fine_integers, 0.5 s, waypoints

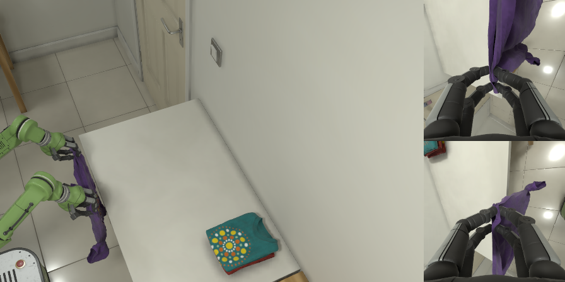R 537 -127 175, 51 0 -86, -86 0 -51, 0, tips 20 -1 145, 18 11 150, -18 6 148, -18 -9 148. L 536 128 175, 51 0 -86, -86 0 -51, 0, tips 18 2 147, 18 -14 146, -18 -8 148, -18 7 148. Base. Camera 513 -1028 1658, 29 53 -79, 90 -43 5
53715,-12747,17494,-19197,19173,-5276,0,2037,-84,14487,1842,1135,14975,-1842,611,14804,-1842,-885,14756,53630,12753,17478,-19226,19134,-5276,0,1768,240,14652,1842,-1355,14592,-1842,-784,14816,-1842,726,14826,0,0,0

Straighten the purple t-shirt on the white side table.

54442,-12833,15508,-19505,19472,-4881,0,1857,2479,12755,1842,-3621,11419,-1842,-3811,11354,-1842,3363,11610,54347,12847,15444,-19449,19506,-4887,0,1831,-2689,12604,1842,2817,11900,-1842,3702,11421,-1842,-3797,11350,-10,-2,0
